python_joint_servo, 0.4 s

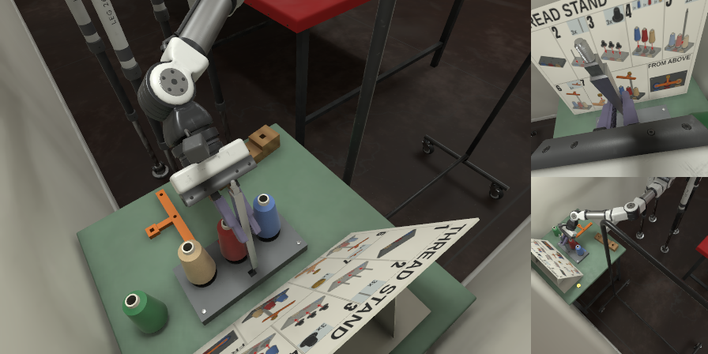R joints 1 96 105 66 -54 -57 105, 943 -380 972, 74 -13 -66, -18 -98 0, 12. Torso joints 673. Base. Camera 1135 -504 1379, -46 41 -79, 72 69 -7
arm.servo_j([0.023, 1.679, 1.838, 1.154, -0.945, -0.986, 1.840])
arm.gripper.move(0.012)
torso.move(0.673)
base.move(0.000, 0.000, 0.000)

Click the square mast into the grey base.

arm.servo_j([0.041, 1.655, 1.845, 1.134, -0.924, -0.979, 1.827])
arm.gripper.move(0.000)
